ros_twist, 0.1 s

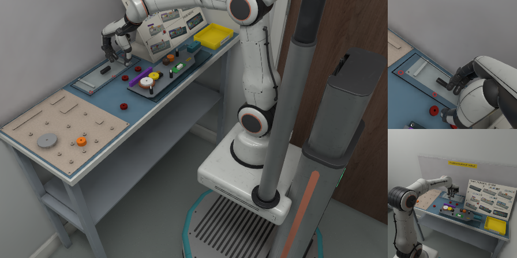R 675 -3 87, 1 -1 -100, 100 1 1, 45, tips 21 33 177, 33 99 178, 9 99 178, -14 57 93, -30 55 85. Base. Camera -232 810 872, 40 -59 -70, -83 -56 0

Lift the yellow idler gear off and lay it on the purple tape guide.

twist: {linear: {x: -0.205, y: -0.056, z: 0.003}, angular: {x: 0.00, y: 0.00, z: 0.00}}
gripper: {position: 0.044}
thumb: {thumb_x: 0.000, thumb_y: 0.000, thumb_z: 0.000}
index: {index_x: 0.000, index_y: 0.000, index_z: 0.000}
middle: {middle_x: 0.000, middle_y: 0.000, middle_z: 0.000}
ring: {ring_x: 0.000, ring_y: 0.000, ring_z: 0.000}
little: {little_x: 0.000, little_y: 0.000, little_z: 0.000}
cmd_vel: {linear: {x: 0.000, y: 0.000}, angular: {z: 0.00}}
